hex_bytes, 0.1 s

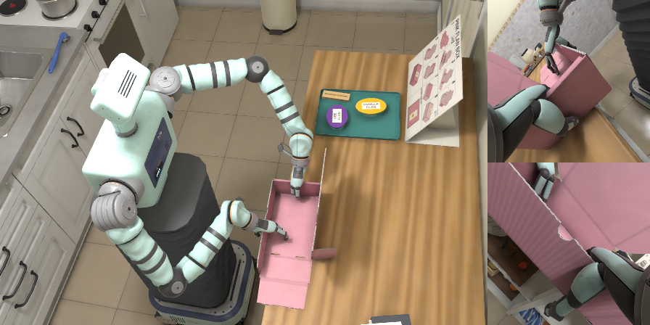R -115 1583 809, 6 100 -1, 99 -6 -14, 81, tips 13 -6 102, 18 89 104, 3 91 105. L -16 1574 976, 0 100 0, 18 0 98, 3, tips 14 -33 102, 19 -48 104, 4 -49 102. Base. Camera 2454, -11 81 58, 99 13 0

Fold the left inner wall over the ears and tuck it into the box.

8008008008008008002508008008008008008008008008008027FF808800800800FFF7F38A786680D7A88328007C781E800800800
